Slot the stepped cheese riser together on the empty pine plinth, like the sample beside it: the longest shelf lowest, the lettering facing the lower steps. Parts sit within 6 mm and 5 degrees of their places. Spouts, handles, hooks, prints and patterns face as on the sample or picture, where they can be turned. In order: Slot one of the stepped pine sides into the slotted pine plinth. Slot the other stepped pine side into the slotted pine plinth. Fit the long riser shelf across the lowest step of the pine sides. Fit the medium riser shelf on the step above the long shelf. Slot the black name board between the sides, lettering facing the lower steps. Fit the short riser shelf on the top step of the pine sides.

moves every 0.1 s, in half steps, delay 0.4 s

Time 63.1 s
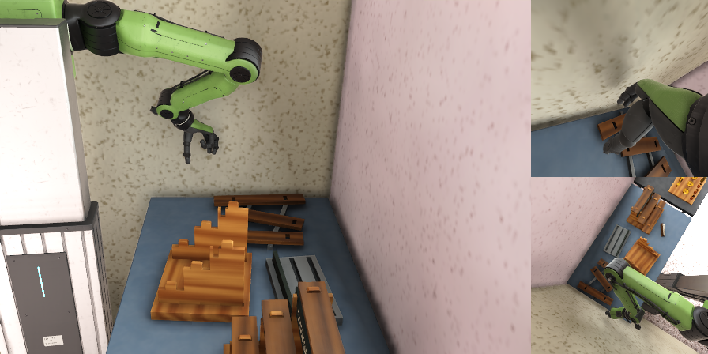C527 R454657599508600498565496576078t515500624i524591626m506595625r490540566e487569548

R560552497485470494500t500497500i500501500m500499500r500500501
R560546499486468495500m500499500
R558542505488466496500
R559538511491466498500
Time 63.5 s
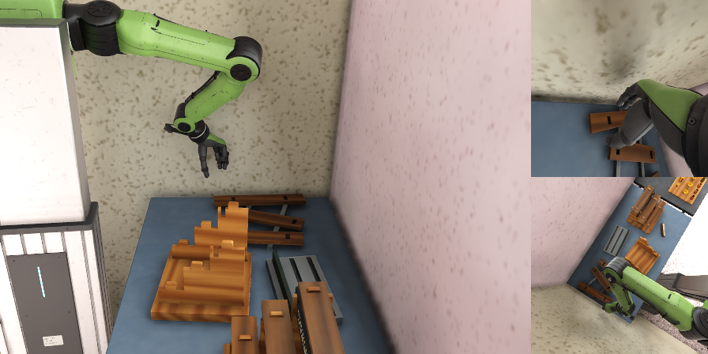C527 R466669596516598486550504586065t515509625i524587625m506589625r490540565e487568548

R561534515494466498500
R563532516498464499500
R561528522504464498500
R559524524507466498500
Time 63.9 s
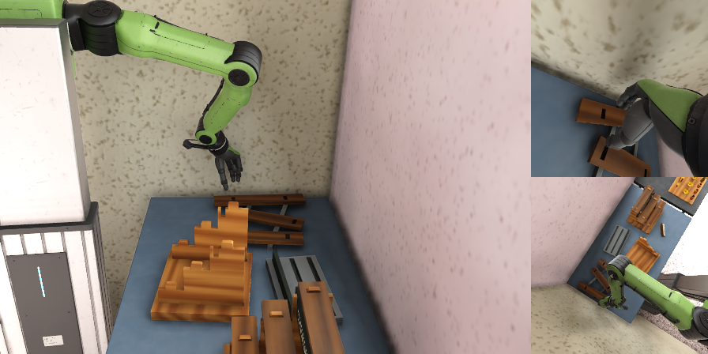C527 R479678596523595481528512595066t515507625i524588625m506588625r490540566e487570544

R551520522510472497500
R539516518510478497500
R525512513508484496500
R514508508507490498500
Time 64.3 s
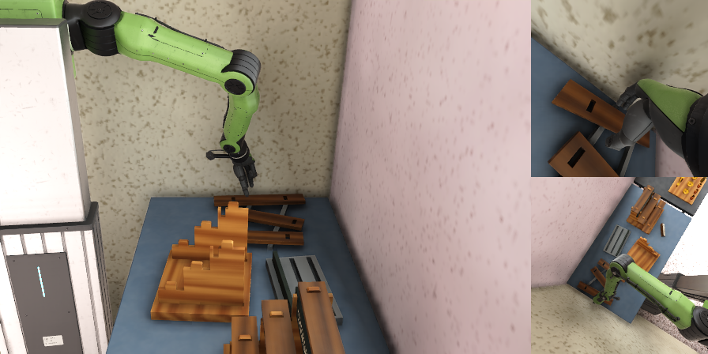C527 R493685600529595488503512599066t515507625i524588625m506588625r490540566e486575541

R506504505
hold
hold
hold
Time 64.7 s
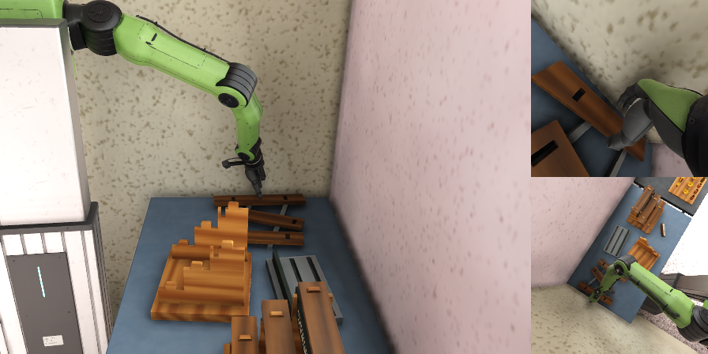C527 R501688604532595498488507599066t515507625i524588625m506588625r490540566e483582537

R500508500503500500500
R502516501504500498500
R500524500505500496500
R499528502507500498500
R497528500506500499500
